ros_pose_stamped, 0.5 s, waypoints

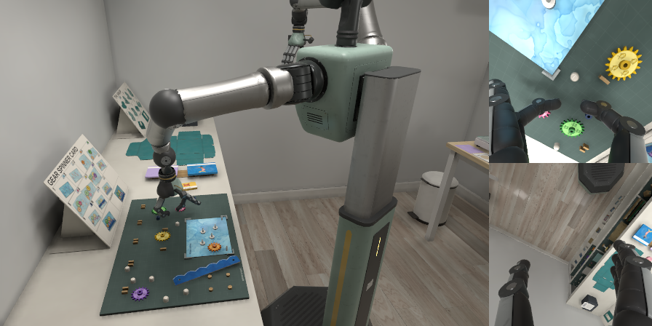R 557 -404 488, 0 0 -100, 0 100 0, 126, tips 0 -75 145, 23 74 147, 0 74 147, -23 74 147. L 413 452 46, 0 -6 -100, 4 100 -6, 26, tips 0 23 129, 23 -99 132, 0 -21 131, -23 -101 131. Base. Camera -521 987 744, 65 -63 -42, -69 -72 1
right_pose: {position: {x: 0.5569, y: -0.4040, z: 0.4876}, orientation: {x: 0.000, y: -1.000, z: 0.000, w: 0.001}}
right_gripper: {position: 0.1261}
right_thumb: {thumb_x: 0.0000, thumb_y: -0.0753, thumb_z: 0.1451}
right_index: {index_x: 0.0230, index_y: 0.0736, index_z: 0.1467}
right_middle: {middle_x: 0.0000, middle_y: 0.0736, middle_z: 0.1467}
right_ring: {ring_x: -0.0230, ring_y: 0.0736, ring_z: 0.1467}
left_pose: {position: {x: 0.4126, y: 0.4523, z: 0.0464}, orientation: {x: 0.019, y: 0.999, z: -0.030, w: 0.000}}
left_gripper: {position: 0.0264}
left_thumb: {thumb_x: 0.0000, thumb_y: 0.0233, thumb_z: 0.1291}
left_index: {index_x: 0.0230, index_y: -0.0993, index_z: 0.1321}
left_middle: {middle_x: 0.0000, middle_y: -0.0208, middle_z: 0.1308}
left_ring: {ring_x: -0.0230, ring_y: -0.1007, ring_z: 0.1310}
base: {forward: 0.0000, left: 0.0000, turn_left: 0.000}

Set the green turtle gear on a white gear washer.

right_pose: {position: {x: 0.5573, y: -0.4039, z: 0.4873}, orientation: {x: 0.000, y: -1.000, z: -0.001, w: 0.001}}
left_pose: {position: {x: 0.5072, y: 0.4563, z: 0.0377}, orientation: {x: -0.042, y: 0.999, z: -0.025, w: 0.005}}
left_gripper: {position: 0.0265}
left_thumb: {thumb_x: 0.0000, thumb_y: 0.0231, thumb_z: 0.1292}
left_index: {index_x: 0.0230, index_y: -0.1020, index_z: 0.1293}
left_middle: {middle_x: 0.0000, middle_y: -0.0203, middle_z: 0.1308}
left_ring: {ring_x: -0.0230, ring_y: -0.1034, ring_z: 0.1284}
base: {forward: -0.0001, left: 0.0001, turn_left: 0.000}
